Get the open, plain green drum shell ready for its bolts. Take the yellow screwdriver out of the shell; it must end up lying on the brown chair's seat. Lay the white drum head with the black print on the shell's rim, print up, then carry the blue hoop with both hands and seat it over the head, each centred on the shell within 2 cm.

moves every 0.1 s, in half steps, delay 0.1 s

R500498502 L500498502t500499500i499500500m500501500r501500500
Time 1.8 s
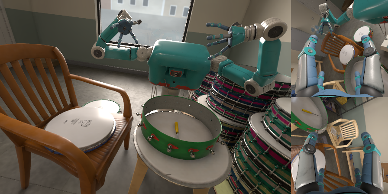C528 R470510435516540410414462468126t500427623i572500623m500572623r428500623e417545491 L570505405413533536545521587126t500573623i573500623m500427623r427500623e650548404

L498504498500496496500t500491500i491500500m500509500r509500500
L493514493503490490500t500488500i488500500m500512500r512500500
L489522489506486485500t500489500i489500500m500511500r511500500
L486530484506480479500t500492500i489500500m500511500r511500500
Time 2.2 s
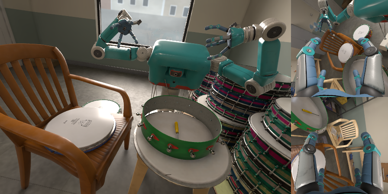C528 R470510435516540410414462468126t500427623i572500623m500572623r428500623e417545491 L569508404413537533541518589113t500563623i563500624m500437624r437500624e651548404

L484534480507478475500t500494500i489500500m500511500r511500500
L484536480509478475500t500495500i489500500m500511500r511500500
L484538480509476475500t500495500i489500500m500511500r511500500
L484538480509476475500t500494500i489500500m500511500r511500500
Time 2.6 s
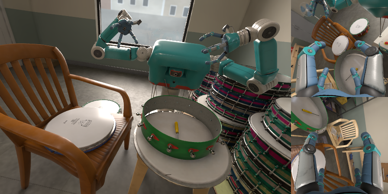C528 R470510435516540410413462468126t500427623i572500623m500572623r428500623e417545491 L566516399417551522529505596093t500555624i551500623m500449623r449500623e653545404

L482536480507476475500t500492500i489500500m500511500r511500500
L482536480507476475500t500492500i488500500m500512500r512500500
L482536480509478475500t500491500i488500500m500512500r512500500
L482536480509478475500t500492500i495500500m500505500r505500500
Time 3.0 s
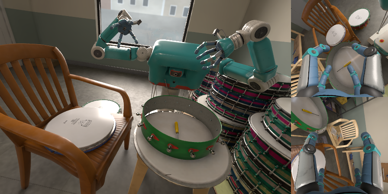C528 R470510435516540410413462468126t500427623i572500623m500572623r428500623e417545491 L562525394425565512511495599071t500546624i538500624m500462624r462500624e652541404

L482536480507476475500t500489500i494500500m500506500r506500500
L482536480507476475500t500488500
L482536480509478475500t500493499i487500497m500513497r513500497
L482536478509478475500t500496500i498500500m500502500r502500500
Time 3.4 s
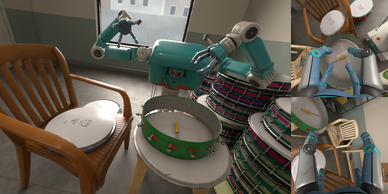C528 R470510435516540410413462468126t500427623i572500623m500572623r428500623e417545491 L559534389438578505493488599052t500534624i531500624m500469624r469500624e648537403

L482536480507476475500t500498500
L480536480507476475500i504500501m500496501r496500501
L480538480507478475500
L482538478509478475500
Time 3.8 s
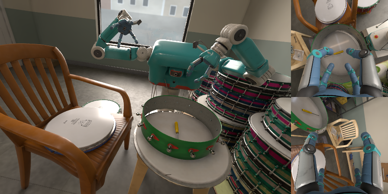C528 R470510435516540410413462468126t500427623i572500623m500572623r428500623e417545491 L555543384453588501473485595047t500531623i530500623m500471623r471500623e640533402

L482536478509476477500
L482536480507476475500
L480536480507478475500
L480536480507478477500
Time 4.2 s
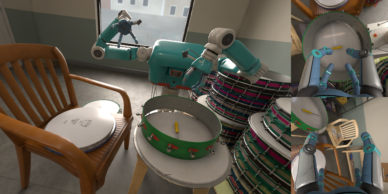C528 R470510435516540410413462468126t500427623i572500623m500572623r428500623e417545491 L551552379471596500455486588048t500531623i530500623m500470623r470500623e631531402

L484532480506480479500
L488526485506484483500
L491516491503490488500
hold
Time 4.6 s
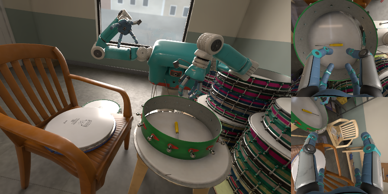C528 R470510435516540410413462468126t500427623i572500623m500572623r428500623e417545491 L548559375485599502442489581048t500531623i530500623m500470623r470500623e620529403

hold
hold
L500496500
L500496500500498500500
hold
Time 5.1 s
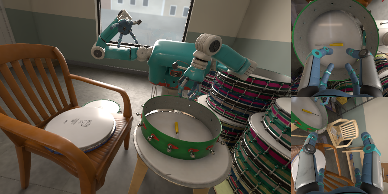C528 R470510435516540410414462468126t500427623i572500623m500572623r428500623e417545491 L548559375486599502441490580048t500531623i530500623m500470623r470500623e618529403

R500498498502498502500
R501500492504496502500
R501502488506494505500e501498494
R500504486507490507500e501502488
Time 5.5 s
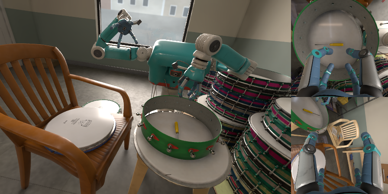C528 R470510434517542411414461466126t500427623i572500623m500572623r428500623e417544491 L548559375486599502440490580048t500531623i530500623m500470623r470500623e618529403

R500506480509488507500e501500488
R499508476511486509500e501498488
R499510472511484511500e504496484
R499512470513482512500e502498484
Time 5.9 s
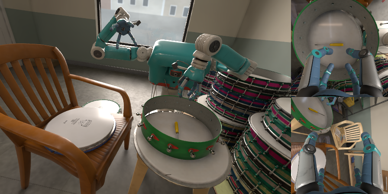C528 R470512429521549415420459456126t500427623i572500623m500572623r428500623e417544489 L548559375486599502440490580048t500531623i530500623m500470623r470500623e618529403

R500518464513482512500e504494484
R499520460515480512500e502496484
R497524457515476512500e504496480
R495530455515474512500e504498482
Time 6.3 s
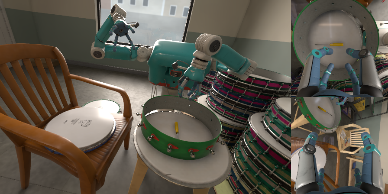C528 R470517421528559424431458441126t500427623i572500623m500572623r428500623e418543485 L548559375486599502440490580048t500531623i530500623m500470623r470500623e618529403

R495534453515474512500e504498480
R493538453515474514500e504496480
R491544451515472514500e504492482
R488546450513472512500e506490479
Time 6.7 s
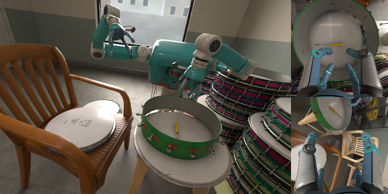C528 R469525411535570438448460425126t500427623i572500623m500572623r428500623e419541481 L548559375486599502440490580048t500531623i530500623m500470623r470500623e618529403

R486552450513472512500e507496477
R481558452513472512500e506494479
R477564455513474510500e506492481
R472566459511474509500e506488483
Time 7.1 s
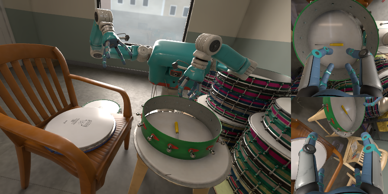C528 R466537400540579454469465412126t500427623i572500623m500572623r428500623e420540476 L548559375486599502440490580048t500531623i530500623m500470623r470500623e618529403

R468568462509474511500e506488485
R461570467509474511500e506488487
R457572471509476509500e506488487
R450572476507478511500e506490487
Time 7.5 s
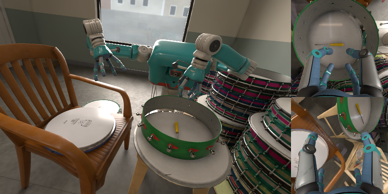C528 R459552392542585469489471405126t500427623i572500623m500572623r428500623e422537473 L548559375486599502440490580048t500531623i530500623m500470623r470500623e618529403

R443572484507480511500e505490491
R439568491505480511500e505488489
R434566497505480513500e505490491
R431562502505482513500e505490491
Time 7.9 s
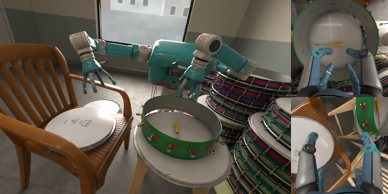C528 R446568388539590480506475403126t500427623i572500623m500572623r428500623e423535470 L548559375486599502440490580048t500531623i530500623m500470623r470500623e618529403

R429556508505484513500e505488494
R426546512502484514500e504488496
R426542518502486514500e503494494
R423538519502486514500e503492492
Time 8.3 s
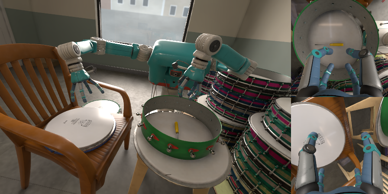C528 R431581389533594487521479404126t500427623i572500623m500572623r428500623e424533468 L548559375486599502440490580048t500531623i530500623m500470623r470500623e618529403

R425530524502486514500e503490494
R429522526502488514500e502490498
R432518529503488512500e502492498
R437514527503488512500e502492496
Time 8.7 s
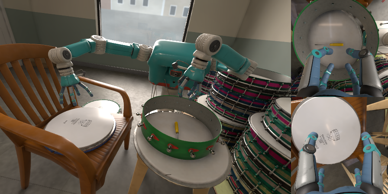C528 R414589394524597492532484407126t500427623i572500623m500572623r428500623e424531467 L548559375486599502440490580048t500531623i530500623m500470623r470500623e618529403

R443508526503490512500e502490498
R447504524501492510500e502494500
R453502523501492508500e500498498
R459500522503494508500e502496498
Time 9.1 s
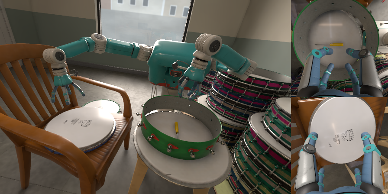C528 R401592400516599495540488409126t500427623i572500623m500572623r428500623e425529467 L548559375486599502440490580048t500531623i530500623m500470623r470500623e618529403

R468498516501496508500e500496498
R476498513501496506500e500496500
R483496512502496504500
R491496505
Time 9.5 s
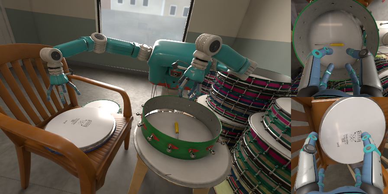C528 R394592403511599496544492411126t500427623i572500623m500572623r428500623e425528467 L548559375486599502440490580048t500531623i530500623m500470623r470500623e618529403

hold
R500496502
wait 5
R502494502
hold
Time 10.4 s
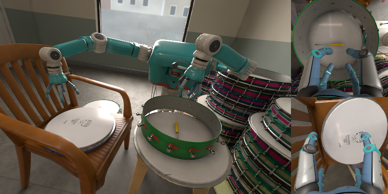C528 R393592404510599497545493411126t500427623i572500623m500572623r428500623e425528467 L548559375486599502440490580048t500531623i530500623m500470623r470500623e618529403

hold
hold
R500498500 L500500502
R500510500e494528503 L500512500e502510496
R500530500e487560509 L500530500e505526491
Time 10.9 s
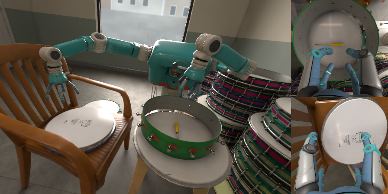C528 R393591404510599497545493411126t500427623i572500623m500572623r428500623e425528467 L548560375486599502440490580048t500531623i530500623m500470623r470500623e618529403

R498548502502500500500e485578510 L500546498502500500500e506538487
R500546502e487576509 L502548500e508542485
R500536502e489564509 L502538502e508538485
R500532500e489560509 L500532504e504538486
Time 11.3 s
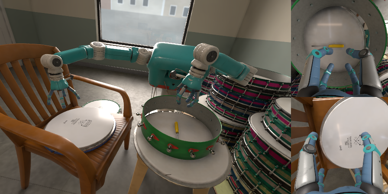C528 R393601404510599499545494411126t500427623i572500623m500572623r428500623e422543469 L548569374486599503440489579048t500531623i530500623m500470623r470500623e619537400

R500526498498500500500e491556507 L500528502e504536486
R500518500498500500500e491554509 L500520502498500500500e502532486
R500502500496500500500e493544507 L502504504e501518490
R500494500e497524506 L502492504
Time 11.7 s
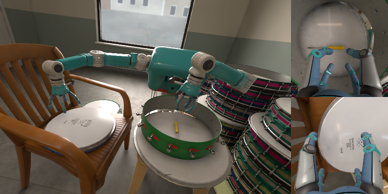C528 R393608404510599498545494411126t500427623i572500623m500572623r428500623e420555470 L548576375486599502440490579048t500531623i530500623m500470623r470500623e620544397

Re500506500
L500500500
hold
hold
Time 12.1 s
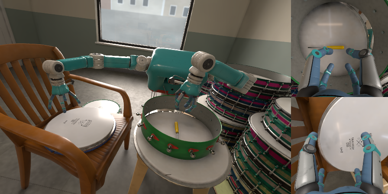C528 R393608404510599497545492411126t500427623i572500623m500572623r428500623e420558471 L548575375486599502440490580048t500531623i530500623m500470623r470500623e621545397

hold
Re500486498
Re502474502
Re502472500
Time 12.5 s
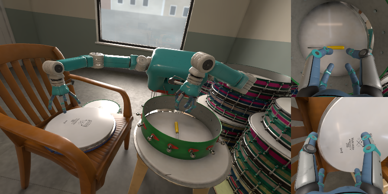C528 R393608404510599497545492411126t500427623i572500623m500572623r428500623e420557471 L548576375486599502440490580048t500531623i530500623m500470623r470500623e620545397

Re502480498
Re502478496
hold
R502496502e502482496 Le502502500
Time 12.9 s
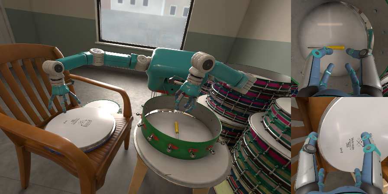C528 R392608404510599497545492411126t500427623i572500623m500572623r428500623e420551470 L548576375486599502440490580048t500531623i530500623m500470623r470500623e620545397

Re503478494
Re505480494 Le500498500
Re505478491 L500498502
R500496500e505480493 Le502500500
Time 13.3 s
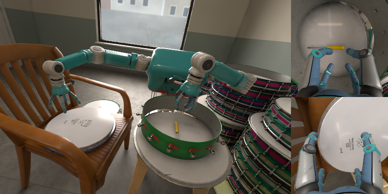C528 R393608404510599497545492411126t500427623i572500623m500572623r428500623e421548470 L548576375486599502440490580048t500531623i530500623m500470623r470500623e620545397

Re507480491
hold
Re505490494
R500500502502500500500
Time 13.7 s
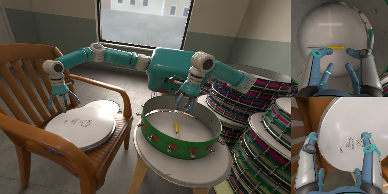C528 R393607404510599496545492411126t500427623i572500623m500572623r428500623e422544469 L548575375486599502440490580048t500531623i530500623m500470623r470500623e621544397

hold
hold
hold
R490520503 L498520502499500494500
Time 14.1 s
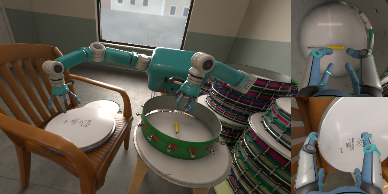C528 R393608404510599497545493411126t500427623i572500623m500572623r428500623e422543468 L548576375486599502440490580048t500531623i530500623m500470623r470500623e621544397

R477548503 L496546502497500488500
R473568503 L494564499498500486500
R479566504 L496564502498500486500
R485558504 L496564502497502488500
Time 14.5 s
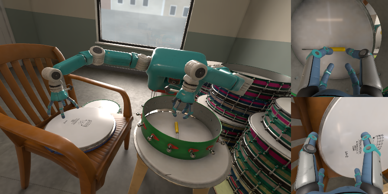C528 R388619405510599497545493411126t500427623i572500623m500572623r428500623e422548465 L548586375495600501440496580048t500531623i530500623m500470623r470500623e618547397

R494544501 L498564502499502492500
R498524500 L500552502
L500538502
L500518502
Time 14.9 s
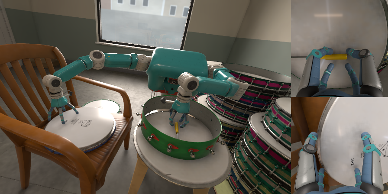C528 R387627405510599497545493411126t500427623i572500623m500572623r428500623e423554462 L547599375500600500440500580048t500531623i530500623m500470623r470500623e616554397

hold
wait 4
L500494500
hold
hold
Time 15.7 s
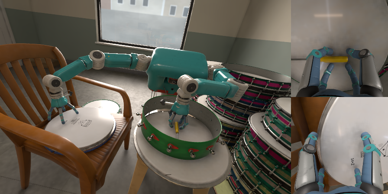C528 R387627405510599497545493411126t500427623i572500623m500572623r428500623e423554462 L547601375500600500440500580048t500531623i530500623m500470623r470500623e616555397

hold
hold
R502498502 L498498500
R502500502 L498500500
R500502500
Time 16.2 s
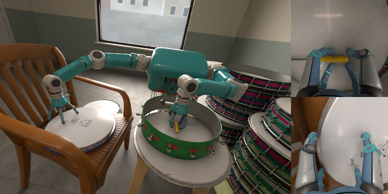C528 R387627405510599497545493411126t500427623i572500623m500572623r428500623e423554462 L547601375500600500440500580048t500531623i530500623m500470623r470500623e616555397

R500502500 L500500500
hold
R502500502 L500500502
R502500500
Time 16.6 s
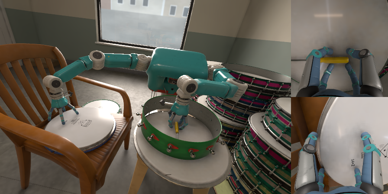C528 R387628405510599497545493411126t500427623i572500623m500572623r428500623e423554462 L547601375500600500440500580048t500531623i530500623m500470623r470500623e615555397

R500502500 L500500500
hold
R500500502
L502498502
hold
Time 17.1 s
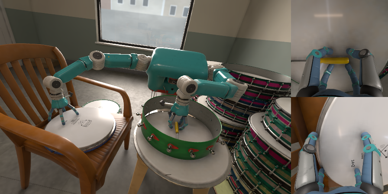C528 R387629404510599497545493411126t500427623i572500623m500573623r427500623e423555462 L547602375500600500440500580048t500531623i530500623m500470623r470500623e615555397

hold
hold
R510496499 L500498500t500494500i494500500m500506500r506500500
R521494496 L500500500
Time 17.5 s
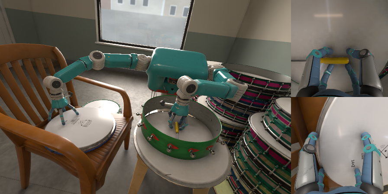C528 R387629405510599497545493411126t500427623i572500623m500573623r427500623e423555462 L547602375500600500440500580047t500531623i530500623m500470623r470500623e616556397

R529494493 L500500502t500494500
R531496491 L500500502t500494500i494500500m500506500r506500500
R533496492 Lt500494500i494500500m500506500r506500500
R533496492 Lt500494500i494500500m500506500r506500500
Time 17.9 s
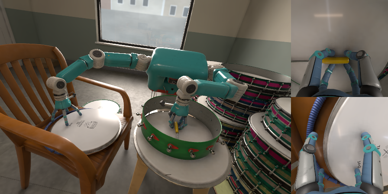C528 R393628403510599497545493411126t500427623i572500623m500573623r427500623e423553464 L547602375500600500440500580033t500523624i523500623m500476624r476500623e615556397

R533498492 Lt500494500i494500500m500506500r506500500
R533498492 Lt500494500i494500500m500506500r506500500
R533496492 Lt500499500i494500500m500504500r501500500
R535496492 L500498502t500494497i492500496m500509496r509500496
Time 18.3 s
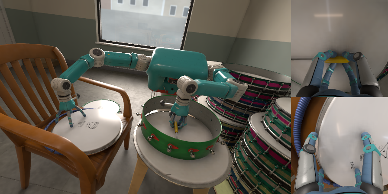C528 R400629401510599497545493411126t500427623i572500623m500573623r426500623e422551465 L547602375500600500440500580024t500518624i518500624m500480624r481500624e615556397

R535498492 L500482502500500504500t500484491i479500487m500523487r522500487
R533498492 L500460502499500506500t500476485i469500477m500533477r533500477
R533496492r501500501 L502434500501500510500t500475483i467500475m500534474r534500475
R533496492r502500501 L502418500503500512500t500476484i468500476m500533475r533500476
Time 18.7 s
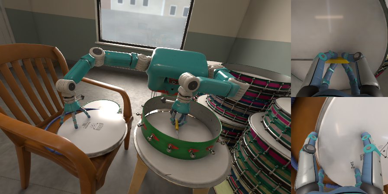C528 R407629399510599497545493411126t500427623i572500623m500573623r426500623e422550465 L547597375497600500440498580018t500515622i515500622m500483622r483500622e616554397

R535496492 L508404501502498514500t500477485i469500477m500532477r532500477
R535498492 L516402502502500516500
R535498492 L532408500502500520500
R533498492 L546420499503500525500
